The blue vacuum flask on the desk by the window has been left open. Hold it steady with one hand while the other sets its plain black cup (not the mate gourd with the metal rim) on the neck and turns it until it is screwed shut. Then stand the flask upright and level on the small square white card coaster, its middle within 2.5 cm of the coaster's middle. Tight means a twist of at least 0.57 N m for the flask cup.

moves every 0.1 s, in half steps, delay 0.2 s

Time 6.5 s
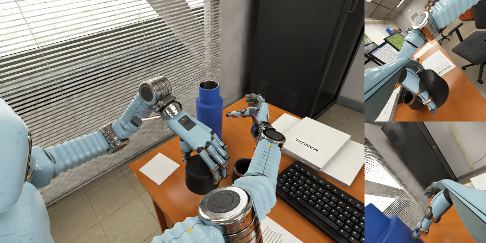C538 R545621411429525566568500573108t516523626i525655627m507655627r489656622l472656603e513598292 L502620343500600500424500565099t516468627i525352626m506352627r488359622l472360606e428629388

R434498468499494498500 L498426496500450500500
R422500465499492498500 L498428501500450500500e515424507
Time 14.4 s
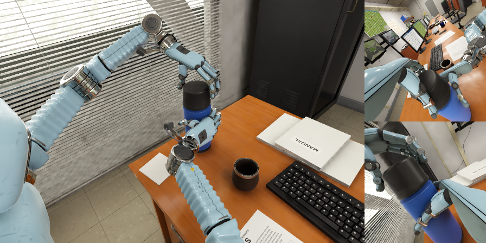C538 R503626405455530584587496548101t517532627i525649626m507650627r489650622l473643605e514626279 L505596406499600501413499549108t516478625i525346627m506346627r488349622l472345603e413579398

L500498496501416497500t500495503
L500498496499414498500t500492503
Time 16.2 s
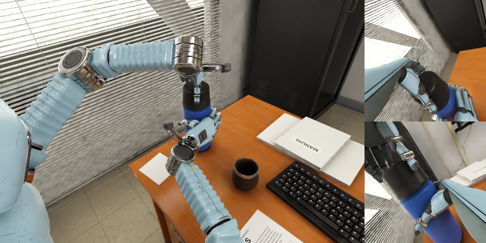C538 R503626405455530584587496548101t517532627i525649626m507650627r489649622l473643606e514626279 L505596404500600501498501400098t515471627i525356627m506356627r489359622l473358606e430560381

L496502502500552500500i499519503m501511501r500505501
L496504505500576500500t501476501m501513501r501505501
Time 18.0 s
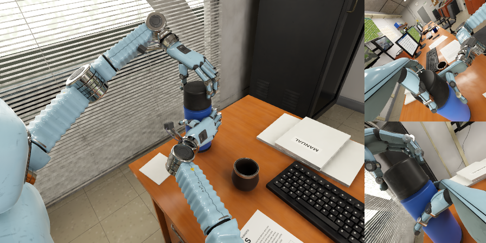C538 R503625405455530584588497548101t517532627i525649626m507650627r489650622l473643606e514626279 L504596405500600501422499563098t518467628i525352626m506352627r488358622l473359607e422577394

L503502501499466498500t498509497i500498501m500498500r500491500l500490498
L500502500500444500500t498510496l499491496
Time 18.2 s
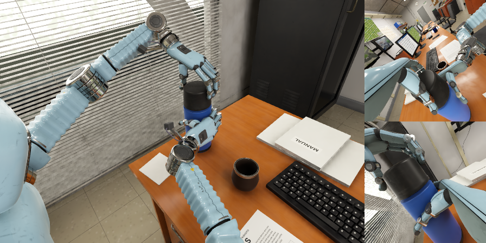C538 R503625405455530584588496548101t517532627i525649626m507650627r489650622l473643606e514626279 L504596405500600501422499563105t518470628i525349626m506349627r488355622l472356607e422578394

L498500496499426498500t498509497l500499501
R500506500 L498498496498418496500t499501500l501501501
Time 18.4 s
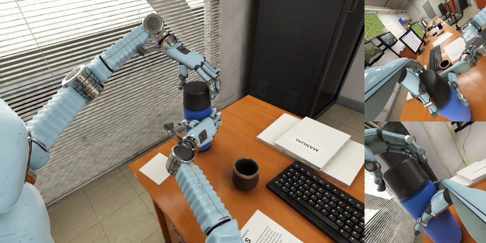C538 R503625405455530584587496548101t517532627i525649626m507650627r489650622l473643606e514627279 L505596405500600501417499556108t517474626i525346626m506346627r488351622l472348604e415579398

L498498496498414496500t500495502l501502502e440460499
L500500496499412498500t501493503
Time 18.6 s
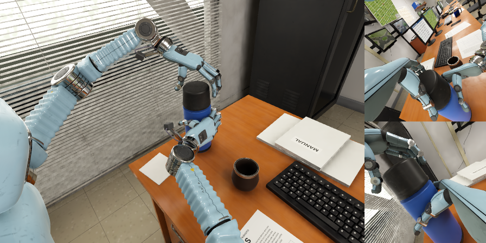C538 R503626405455530584587496549101t517532627i525649626m507650627r489650622l473643606e514627279 L505596406499600501406498534108t516480624i525346627m506347627r488347622l472344603e404578401

L500500496502408499500t501495502
L502500499502406499500
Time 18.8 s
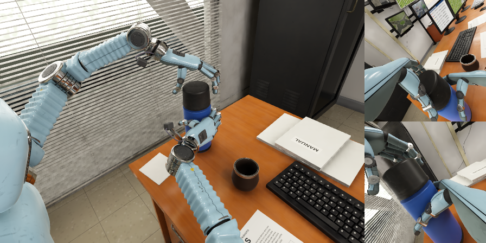C538 R503626405455530584587496549101t517532627i525649626m507650627r489650622l473643606e514626279 L504596405499600500400499494108t516480624i525347627m506347627r488347622l473346605e397574401

L504498498501404497500t500500499
L502498499502402499500e592462456
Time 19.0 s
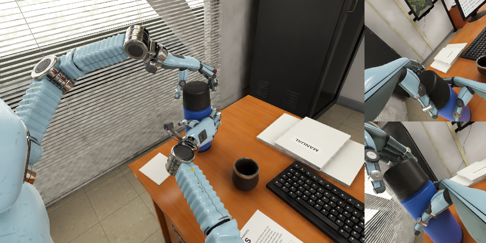C538 R503626405455530584587496548101t517532627i525649626m507650627r489650622l473643606e514626279 L504596405499600500405499469108t516476627i525347627m506347627r488347622l472346604e397569399

Rt496521501i498471504m499483500r501496501 L502498499503402501500
L502496499503410501500t500495500i500505500m501506500r500505500l500503502
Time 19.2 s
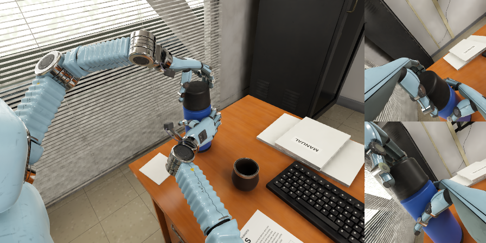C538 R503626405455530584587496548101t517532627i525649626m507650627r489650622l473643606e514626279 L504597405500600499429499430108t517475627i525347627m506347627r488347622l472346604e404566396

L502498499503428501500t499495501e588486440
L499500498501450502500t499495502i500505500m500506500r500505500l500504501
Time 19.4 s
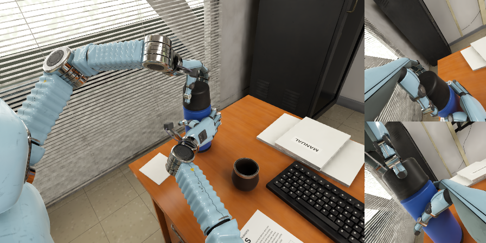C538 R503626405455530584587496548101t517532627i525649626m507650627r489650622l473643606e514627279 L505596405500600499451500413108t517474626i525347627m506347627r488347622l472346604e416562390

L499498498500476500500t500497500i500505500m500506500r500505500l500505500
L500500500502494499500t500494499i500505500m500506500r500505500l500505500
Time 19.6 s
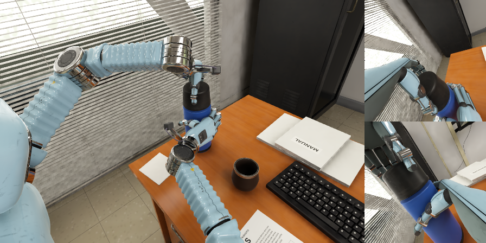C538 R503625405455530584587496548102t516532627i525649626m507650626r489650622l473643606e514626279 L505596405500600500487500401103t516471627i525351627m507351627r488350622l472348606e426561384

Rt498515499r500496500l501496502 Lt500495499i500505500m500506500r500505500l500504499
L500500500501500502500t500500502i500505500m500506501r500505500l500504500
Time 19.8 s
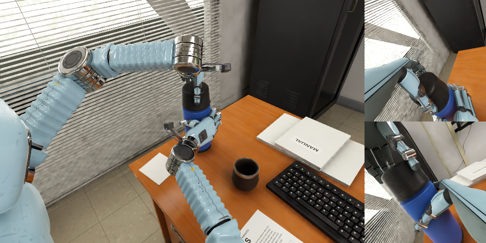C538 R503625405455530584587496548093t516538630i525646627m506648626r489648622l473642606e514626279 L505596404500600500497500400100t516469628i525352627m507353627r488352622l473350607e430561381

Rt500523501i498475503m500487501r499497501l501496502 Lt500503501i500505500m500501501r500505500l500504500
L498500501500506500500i500505500r500505500l500505500e488486500
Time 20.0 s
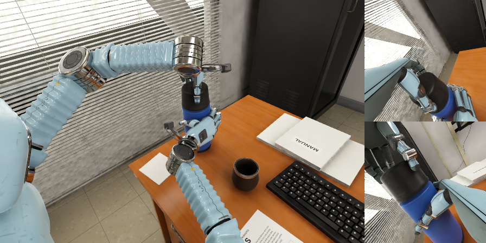C538 R503625405455530584587497549098t514531628i525645627m506647626r490647622l473641607e514626279 L505596405501600501498501400093t516466627i525357627m507357627r489356622l473355607e430561381

Rt500524503l501496502 L497502499500524500500t500497500i500501500m500501500r500505500l500504500e463484516
L496502497500546500500t500485503i499507501m500506500r500502500
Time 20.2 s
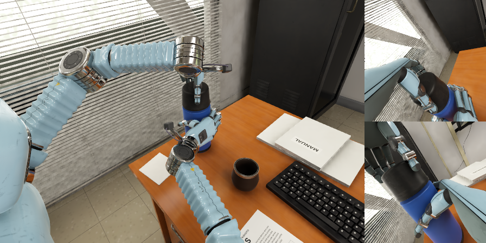C538 R503625405455530584587496549102t514529626i525646627m506648626r489648622l473642606e514626279 L505596405500600501498501400095t516470629i525359627m507358627r489359622l473357607e430561381

L496502500498570501500t499476504i499514502m500509500r500503501
L495502503498588501500t499472502i499519502m500512500r500505501
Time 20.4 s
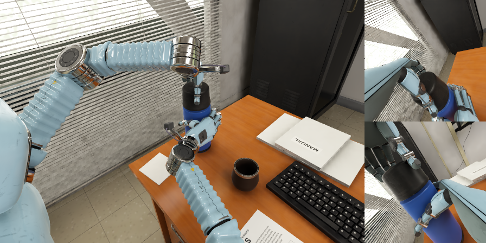C538 R503625405455530584587496549100t515531627i525647627m506649626r489648622l473642606e514626279 L505596404500600501490501401100t517474627i525358627m507356627r488361622l473361607e427559382

L493504504500596500500
L494504506500596500500m500513500
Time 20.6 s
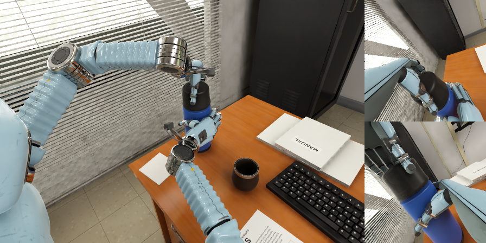C538 R503625405455530584587496548100t515531627i525647627m506649626r489648622l473642606e514626279 L505596404500600500465500406096t517469628i525358627m507356627r488360622l473361607e418559387

L495506507498594501500t499476502r501505501
L496506509497594499500
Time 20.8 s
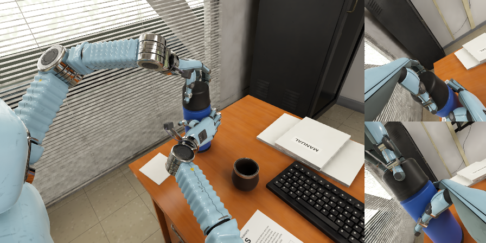C538 R503625405455530584587496548100t516531627i525647627m506649626r489648622l473642606e514626279 L504596404499600500434500425095t517469628i525358627m507356627r488360622l473361607e406563394

L497504511499590498500
L500504512499584498500
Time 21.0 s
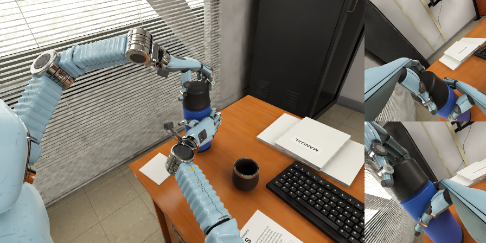C538 R503625405455530584588496548100t516531627i525647627m506649626r489648622l473642606e514626279 L504596404499600500416499445097t517469627i526357627m507355627r488360622l473361607e398567398

L501504511499572498500
R499508498 L502504508499560498500
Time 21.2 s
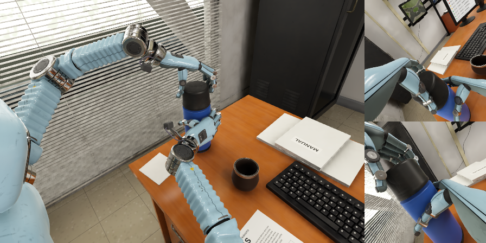C538 R503625405455530584588496548100t516531627i525647627m506649626r489648622l473642606e514626279 L503596404499600501401499486096t517468628i526357627m507355627r488359622l473361607e395572400

L501506506500550500500
Rt497522501i499473503m500484501l500496502 L503506505500540500500
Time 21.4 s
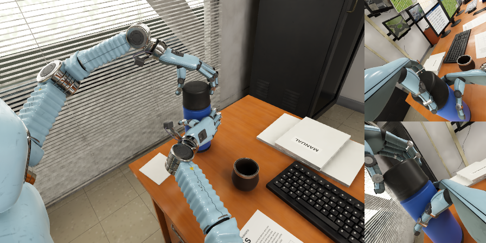C538 R503625405455530584588497548100t517532627i525648627m506649626r489648622l473642606e514626279 L503596405499600500400499508096t518468628i525357627m507355627r488359622l473361607e398576401

L502506504499532498500t495476502i499522502r501505500
L502506504499526498500
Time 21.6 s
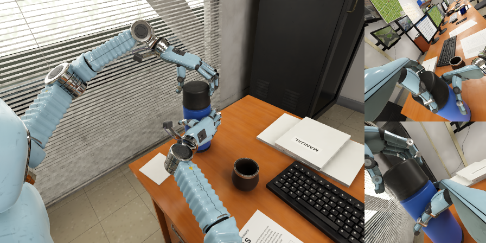C538 R503625405456530585588497547100t517532627i525648627m506649626r489648622l473642606e513626280 L503596405500600500404499528096t519468628i525356627m506355627r488360622l473361607e403578401

hold
L503506501499510498500t493477502
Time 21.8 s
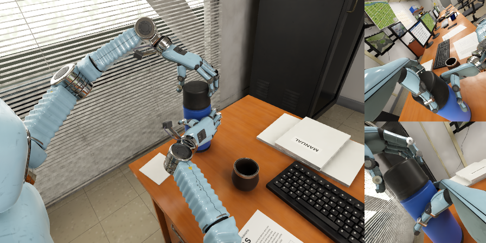C538 R503625405457530585589497546101t517532627i525648627m506650626r489649622l472643606e513627280 L504596405500600501409499541096t520468628i525356627m506355627r488360622l473361607e407578400

L501506502
Lt492478501
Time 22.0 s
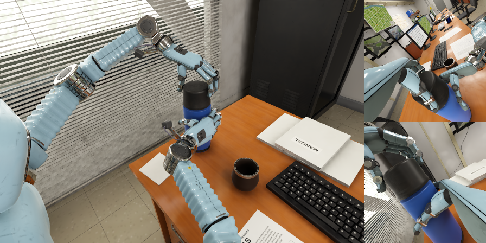C538 R503625405457530585589497546101t518532627i525649626m506650625r489649622l472643606e513627280 L504596405499600501411499545095t520467628i524356627m505355627r488360622l473361607e409578399

Lt495486501i500517503m501511501
L499504503t498496500i500505501m500504500r500501500
Rt495521502i499471504m501483502r501496501 Lt501500500i500499500m500499500r500499500l500499500
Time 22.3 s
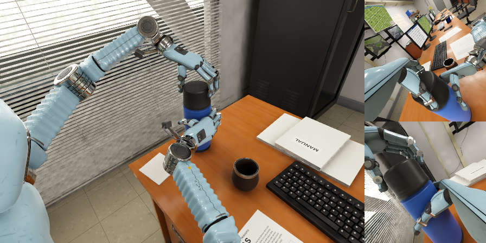C538 R503625405457530585589497546101t518532627i525649626m506650625r489649622l472643606e513627280 L504596405499600501411499545092t520464630i524357627m505355627r488360622l473361607e410578399

L499500503t500503498i500497500m500496500r500496500l500496500
L499494503t498504498i500495500m500495500r500495500l501498501
R501508497 L501474502t495511497i500488500m501490500r501487500l499484496
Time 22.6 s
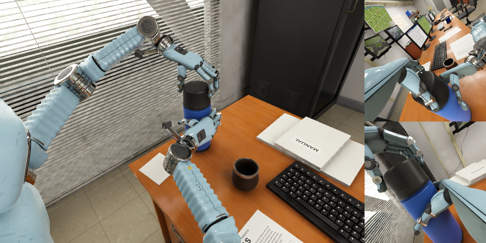C538 R503625405457530585589497546101t517532627i525649627m506650626r489649622l472643606e513627280 L504596405500600501411499545096t522467629i524355627m505355627r487360622l473361607e410578399

L501450502t494512497i501490500r501490500l499483494
L497434506499496498500t495509498i501494500m501495500r501492500l499490497
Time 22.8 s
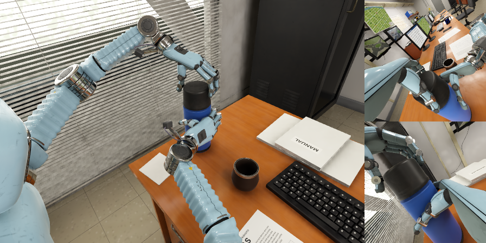C538 R503625405456530585588497547099t517534628i525649627m506650626r489649622l472643606e514626279 L504596405500600501411499546100t523469628i524353627m505352627r488358622l473359607e410578399

R501504502 L488434516500488496500t498502500i501501501m501500500r500496500
R498492501 L480452527501476490500i500502501e452480508
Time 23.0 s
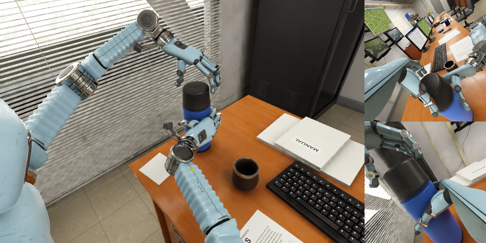C538 R502625405455530584588497548099t515533628i525648627m507649626r490649622l473643606e514627279 L504590406500600500412500548108t518477626i524344627m506345627r488348622l472345603e413576397

R493476495500498500500 L476476531504466486500t500498501
R474462482500492500500 L473492533505462484500
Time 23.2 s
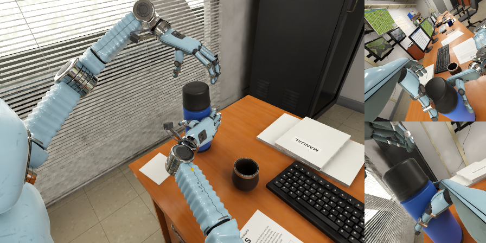C538 R502625405455530584588497548099t515533628i525648627m507649626r490649622l473643606e514627279 L503582407502600500410502544108t516480625i525343627m506344627r489345622l472344603e413572396

R454458466502486499500e515474478 L472498531504462482500t500499500
R439472451502480499500t500520501i498472503e517480464 L473502531502462483500t500499500
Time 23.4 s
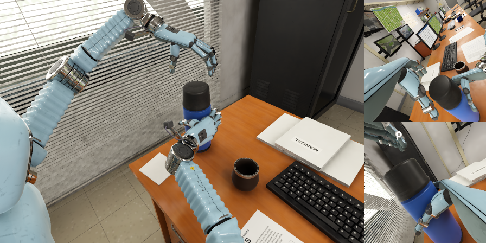C538 R503625405455530584588497548099t514533628i525648627m506650626r489649622l472643606e514625279 L502580410505600502406504535108t516479626i525344627m507344627r488344622l472345603e404572398

R425488443500474500500e515488453 L475504530502462483500
R419494439500470500500e513492452 L475502530505462484500
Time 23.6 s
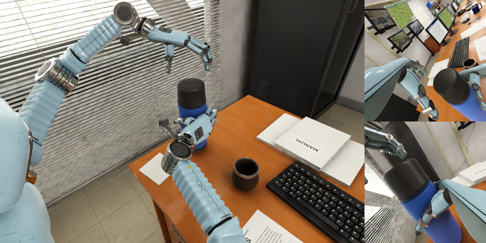C538 R497619401450530581585497553099t514533628i525648627m506650626r489649622l472643606e516623277 L498579415513599505402512517108t516478626i525344627m507345627r488344622l472345603e394573401

R416496439500470500500e512490455 L473504531505462484500
R419498439500470500500e511490458 L474504532502462483500
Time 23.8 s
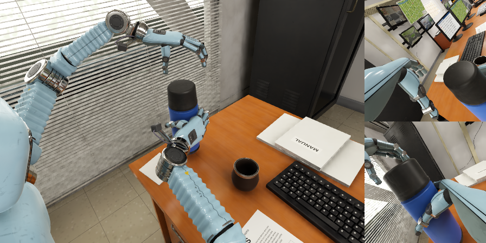C538 R489618395443530577580497560100t514533628i525648627m506650626r489649622l472643606e518621272 L495580419518598508402518502108t516477626i525344628m507345627r488344622l472345603e385573401

R421502443500470500500e507494462 L474504532502462483500
R439518456500478500500e501510472 L475504530503462485500
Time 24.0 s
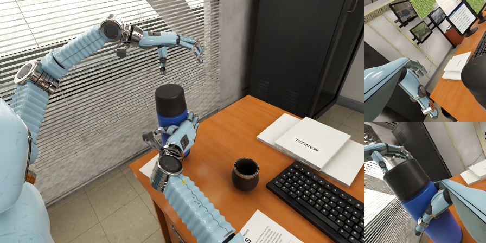C538 R479618388435530570573497569100t514533627i525648627m506650626r489649622l472643606e519621267 L493580423523596514404524488108t516477626i525344628m507345627r488344622l472345603e378573401

R461532471500488500500e495526482 L475502530503462485500
R481534486t501521501m500483502l500496502e494528489 L477504533503460485500
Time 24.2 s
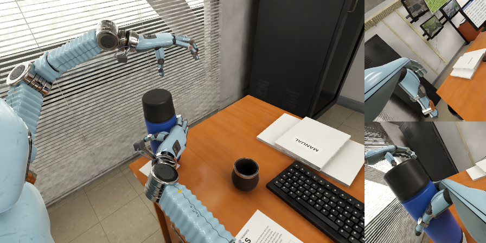C538 R470618381428530562565497576100t514533627i525648627m506650626r489649622l472643606e519620263 L490581427527595518408531474108t516477626i525344628m507345627r488344622l472345603e373574400

R492524493e494520494 L477504533503460485500
R496512497e496508497 L476502531503462485500
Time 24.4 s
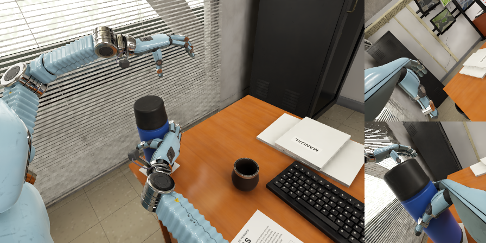C538 R466622377425530559561497579100t514533627i525648627m506650626r489649622l472643606e519623261 L488581430529593523415536461108t516477626i525344628m507345627r488344622l472345603e370574399

Re499500498 L478502530503462485500
L482502526504468486500
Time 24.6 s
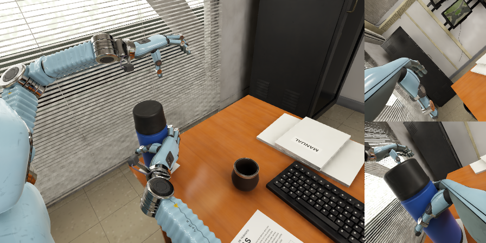C538 R465624377425530559561497579101t515531627i525648627m506650626r489649622l472643606e518626260 L485581434531591529425542449108t516477626i525344628m507345627r488344622l472345603e368574399

L487502518503476489500
L494500510
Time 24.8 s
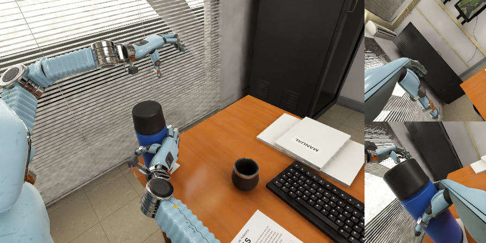C538 R464625377425530559561496580101t515531627i525648627m506650626r489649622l472643606e518626260 L482581438532588534436547439108t516477626i525344628m507345627r488344622l472345603e369575399

L497500504500496500500
hold
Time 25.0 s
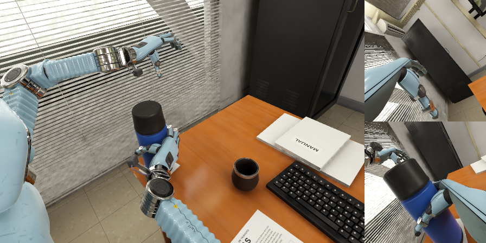C538 R464625377425530559560496580101t515531627i525648627m506650626r489649622l472643606e518626260 L481581440533586538444550434108t516477626i525344628m507345627r488344622l472345603e369575400

hold
Rt500516503i498480503m500487501r500497501l500497501
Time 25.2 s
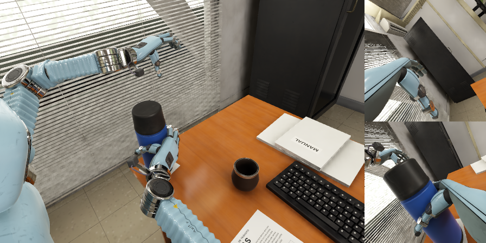C538 R464625377425530559560496580101t515531627i525648627m506650626r489649622l472643606e518626260 L481582441532586539445551433108t516477626i525344628m507345627r488344622l472345603e370576400

R502502499t500505503i499493502m500496501r500499500l500499501
Rt500499501i500501500m500501500r500501500l500501500
Rt500497500i500504500m500504500r500504500l500502501
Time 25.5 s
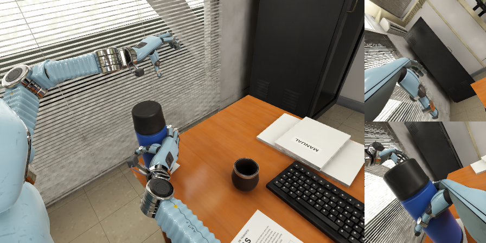C538 R464625377425530559560496580101t516532627i525648627m506649626r489649622l472643606e518626260 L481582441532586539445550433108t516477626i525344628m507345627r488344622l472345603e370576400

R503500496t500493498i500506500m500506500r500506500l499508499
R506498494t500488497i500507500m500506500r500506500l500512497
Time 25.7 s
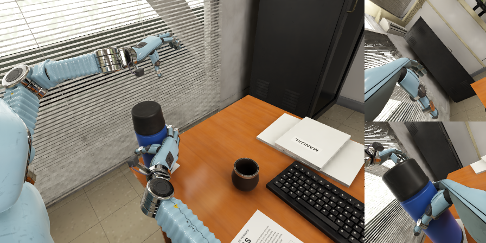C538 R465625377425530559560496580100t516532629i525648627m506649626r489649622l472643606e518625260 L481582441532586539445550433108t516477626i525344628m507345627r488344622l472345603e370576400

R512494489t500492498i500504500m500503501l500511495
R522490481r499501500l501504498
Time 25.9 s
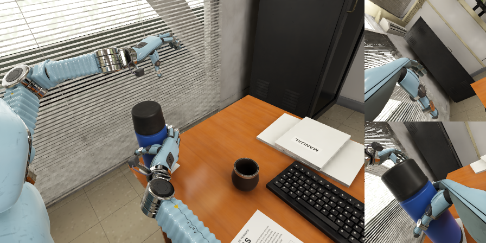C538 R465625377425530559561497579108t515527627i525653627m506654626r489654622l471649606e518625260 L481582441532586539445550433108t516477626i525344628m507345627r488344622l472345603e370576400

R535484472t501500500
R546480463t501501500
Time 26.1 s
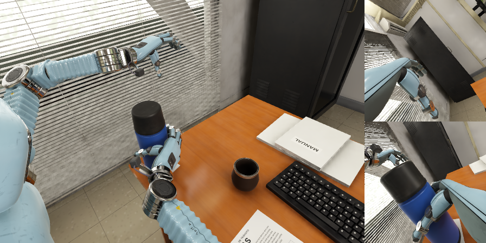C538 R467624375425530559561497579108t515521626i525656627m506656627r489656622l472657602e519625258 L481582441532586539445550433108t516477626i525344628m507345627r488344622l472345603e370576400

R553470460e508444432
R555458459e505430429
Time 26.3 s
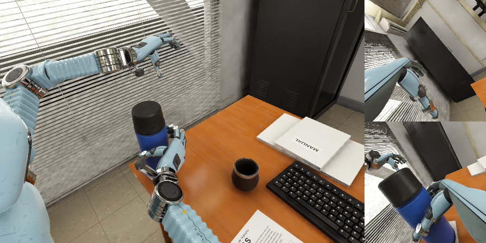C538 R471622372425530559561497579108t516522626i525656627m506656627r489656622l472656603e520622253 L481582441532586539445550433108t516477626i525344628m507345627r488344622l472345603e370576400

R552450458e498426433
R547448461e493426438
